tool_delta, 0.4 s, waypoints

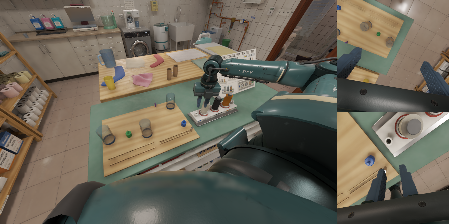R 174 398 438, 0 100 1, 100 0 0, 26. L -242 -5 222, 0 100 0, -82 0 -57, 110. Base. Head -34 46. Camera 564, 0 72 70, 100 0 0

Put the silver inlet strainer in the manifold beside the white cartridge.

R449463553501500487500 L500500500 E501499
